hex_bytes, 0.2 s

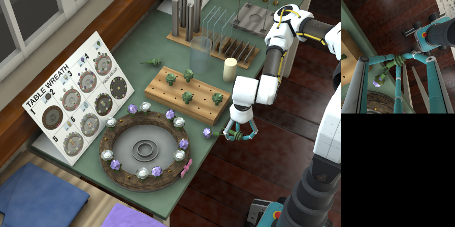R 244 1418 1016, 4 99 9, 3 9 -100, 32, tips 0 -20 198, 21 12 199, -19 12 199. Base. Camera 2229, 0 78 62, 100 1 0

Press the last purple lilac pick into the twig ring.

6CE78E6617FF80D7C5E70800800800800800800800800800800800800
